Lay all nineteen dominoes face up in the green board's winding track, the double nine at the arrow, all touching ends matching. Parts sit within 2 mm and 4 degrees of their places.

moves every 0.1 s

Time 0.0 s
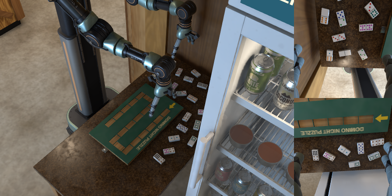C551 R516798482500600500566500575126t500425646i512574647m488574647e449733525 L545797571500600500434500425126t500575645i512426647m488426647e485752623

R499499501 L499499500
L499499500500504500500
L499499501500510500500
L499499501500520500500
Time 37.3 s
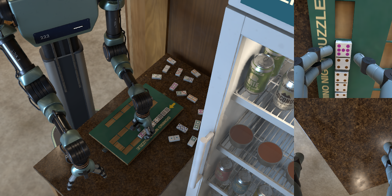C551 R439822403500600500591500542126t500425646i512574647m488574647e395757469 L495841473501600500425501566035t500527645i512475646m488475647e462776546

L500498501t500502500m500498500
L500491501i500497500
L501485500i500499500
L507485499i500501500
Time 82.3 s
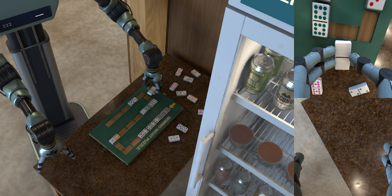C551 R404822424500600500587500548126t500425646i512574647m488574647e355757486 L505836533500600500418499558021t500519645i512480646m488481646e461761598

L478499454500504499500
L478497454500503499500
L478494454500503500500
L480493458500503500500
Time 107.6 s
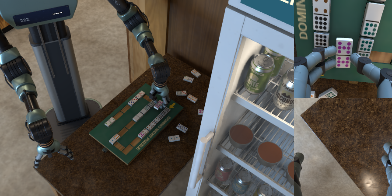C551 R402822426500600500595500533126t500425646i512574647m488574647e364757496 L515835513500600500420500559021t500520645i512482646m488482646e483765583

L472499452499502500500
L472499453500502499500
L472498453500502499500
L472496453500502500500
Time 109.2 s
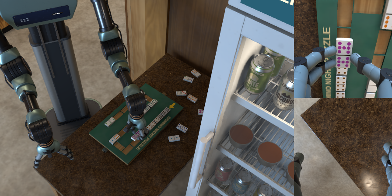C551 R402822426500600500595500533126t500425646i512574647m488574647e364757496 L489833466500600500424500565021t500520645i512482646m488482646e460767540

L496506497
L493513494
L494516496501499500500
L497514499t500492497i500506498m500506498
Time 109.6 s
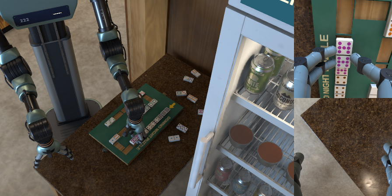C551 R402822426500600500595500533126t500425646i512574647m488574647e364757496 L487838464500600501423499564021t500520645i512482646m488482646e459765537

L500509501t500497499i500502499m500502499
L500505502t500501500i500499500m500499500
Lt500502500i500498500m500498500
Lt500503500i500497500m500497500
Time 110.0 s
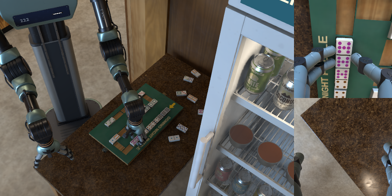C551 R402822426500600500595500533126t500425646i512574647m488574647e364757496 L487841464500600501423500564025t500522645i512480646m488480647e459765536

L499499501t500504500i500496500m500496500
Lt500505500i500494500m500494500
hold
hold
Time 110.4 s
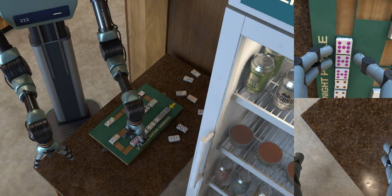C551 R402822426500600500595500533126t500425646i512574647m488574647e364757496 L487841464500600501423500564035t500527645i512475646m488474647e459765536

L499492501
L500485502500501500500i500499500
L505484506500504500500
L512488512500508500500
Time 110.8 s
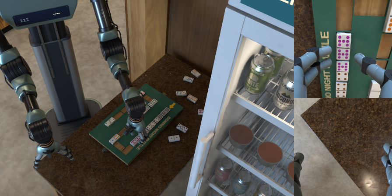C551 R402822426500600500595500533126t500425646i512574647m488574647e364757496 L489836465500600501426500567037t500527645i512474646m488474647e459766538

L522491521500513500500
L529493528500518500500
L535496533500522500500
L538498536500524501500
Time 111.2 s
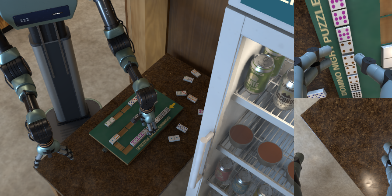C551 R402822426500600500595500533126t500425646i512574647m488574647e364757496 L502834477500600501448500585037t500527645i512473646m488474647e467768548

L540499537500524501500
L540499537500524500500
L540499538500525500500
L539499537499525500500
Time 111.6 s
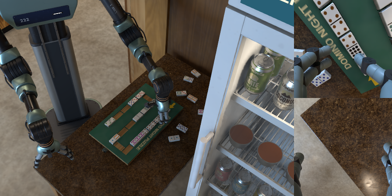C551 R402822426500600500595500533126t500425646i512574647m488574647e364757496 L519834493500600500481500598037t500527645i512473646m488474647e480766561

L540499538499525500500
L539499538500525500500
L539498538500525500500
L539498537500524500500
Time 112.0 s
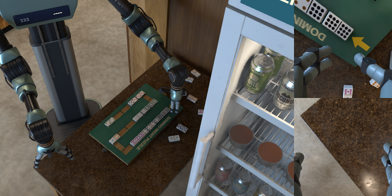C551 R402822426500600500595500533126t500425646i512574647m488574647e364757496 L534834507500600500513500599037t500527645i512473646m488474647e491760572

L540498538500525500500
L539499537500525500500
L536500535500523500500
L531501530500520500500
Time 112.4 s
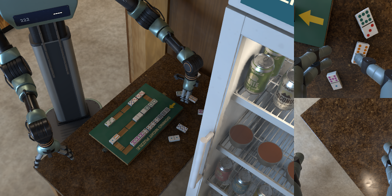C551 R402822426500600500595500533126t500425646i512574647m488574647e364757496 L553834524499600500550501587037t500527645i512473646m488474647e499752578

L523502523500516499500
L516502516500511499500
L507500509
L502498503500502499500
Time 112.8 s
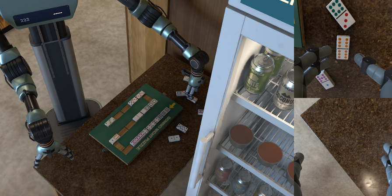C551 R402822426500600500595500533126t500425646i512574647m488574647e364757496 L559835530499600500561500579037t500527645i512473646m488474647e502749578

hold
L498499500500500500500
hold
hold
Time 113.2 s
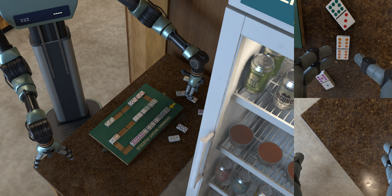C551 R402822426500600500595500533126t500425646i512574647m488574647e364757496 L559836530499600500562500579037t500527645i512473646m488474647e502750578

L498507501t500498500i500503500m500502500
L497516500500499499500t500497500i500502500
L497519500t500498500i500502500m500502500
L498516500t500497500i500502500m500503500
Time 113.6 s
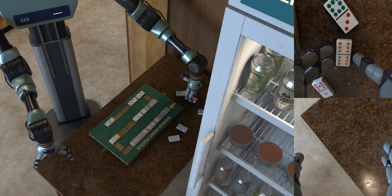C551 R402822426500600500595500533126t500425646i512574647m488574647e364757496 L559842530500600500561500579033t500525645i512475646m488475646e500751574

L499509501i500503500m500503500
L498503501t500496500i500505500m500505500
L499500501t500496500m500505500
Lt500496500i500505500m500505500
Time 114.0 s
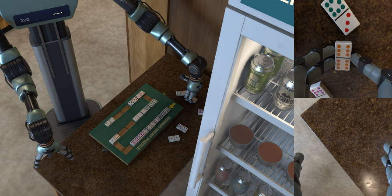C551 R402822426500600500595500533126t500425646i512574647m488574647e364757496 L559844530500600500561500579024t500521645i512480646m488480647e499752572

Lt500499500i500505500m500505500
Lt500499500i500501500m500501500
Lt500494498i500503498m500504498
Lt500489496i500506497m500506497
L499497501t500489496i500507497m500507497
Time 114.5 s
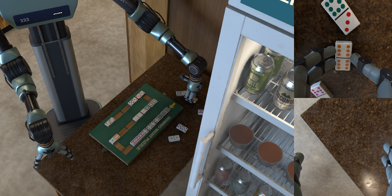C551 R402822426500600500595500533126t500425646i512574647m488574647e364757496 L559845529500600500561500579022t500520645i512481646m488481646e499752571

L499489501m500508498
L498481500500499500500i500507498
L492481498500496500500
L484486493500493500500
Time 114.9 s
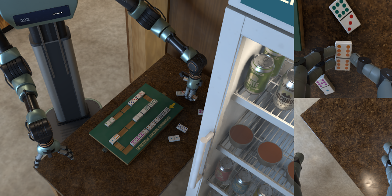C551 R402822426500600500595500533126t500425646i512574647m488574647e364757496 L557839528500600500558500582022t500520645i512481646m488481646e500751576

L475492487500488500500
L467496482500484500500
L461495478500481500500
L457492477500480500500
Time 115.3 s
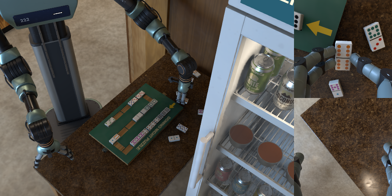C551 R402822426500600500595500533126t500425646i512574647m488574647e364757496 L543836520501600500537499593022t500520645i512481646m488481646e497755581

L455493475499478501500
L455497475499477501500
L455498475500478500500
L455499475500478500500
